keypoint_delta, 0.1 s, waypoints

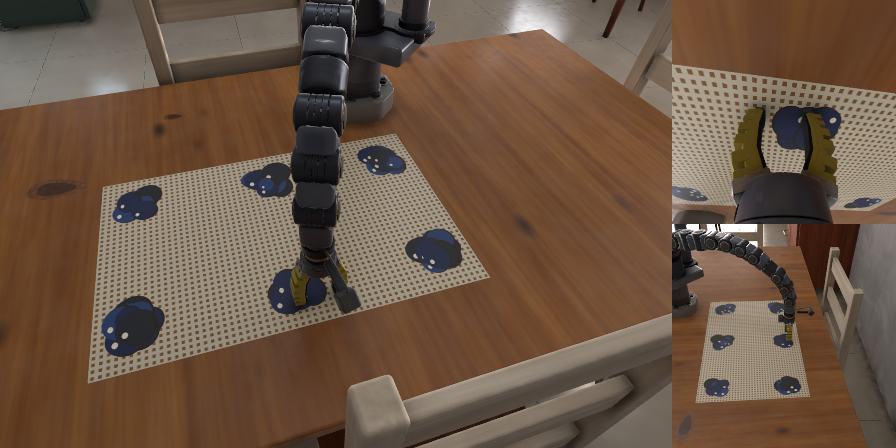R -23 559 381, 0 100 0, -95 0 -32, 42. Camera 576, 0 74 68, 100 0 0

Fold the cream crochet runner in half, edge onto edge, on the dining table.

R524502450496500499504500501
